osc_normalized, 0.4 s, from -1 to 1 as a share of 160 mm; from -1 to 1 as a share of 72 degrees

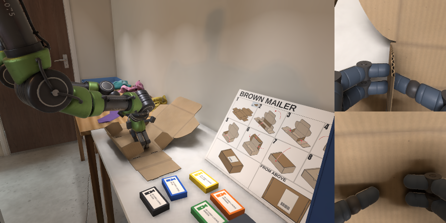R 477 -21 779, 6 1 -100, 3 -100 -1, 28, tips 0 -21 125, 12 24 128, -12 25 127. L 554 116 827, 64 -2 -76, -3 -100 0, 0, tips 0 7 128, 12 -8 131, -12 -8 130. Base. Camera 139 -773 1222, 51 80 -32, 84 -54 -1

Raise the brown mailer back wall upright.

[0.009, -0.021, 0.274, 0.002, 0.003, -0.015, 0.45, 0.000, 0.000, 0.000, 0.000, 0.000, 0.000, 0.000, 0.000, 0.000, -0.029, 0.004, -0.024, 0.001, -0.077, -0.003, 1.00, 0.000, 0.000, 0.000, 0.000, 0.000, 0.000, 0.000, 0.000, 0.000, 0.000, 0.000, 0.000]
